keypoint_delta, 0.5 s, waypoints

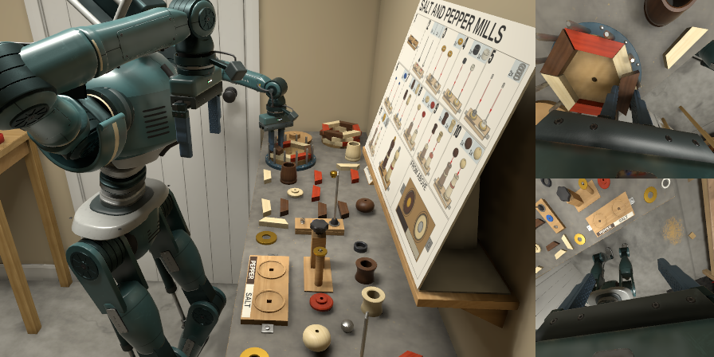R -122 295 743, 0 100 0, -31 0 -95, 110. L 28 595 1413, 1 100 0, -89 0 -45, 23. Base. Camera 662, 0 45 89, 100 0 0

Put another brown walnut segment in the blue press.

R500499500 L499504500488501494512501505 B500499500
